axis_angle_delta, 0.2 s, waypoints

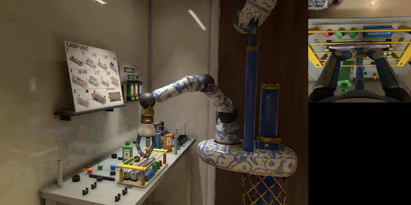R 388 488 92, 1 1 -100, 52 86 2, 5, tips 0 -8 144, 5 1 145, -16 9 145. Base. Camera -34 1514 430, 35 -93 -8, -94 -35 0

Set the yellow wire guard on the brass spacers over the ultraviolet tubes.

position: 0.0 0.0 -0.2; rotation: -0.97 0.13 -0.23 0.4; gripper: 2.1; thumb: 0.0 2.1 -1.5; index: -2.8 -1.5 -2.6; middle: 3.0 -1.6 -2.2
base: 0.0 -0.1 0.0
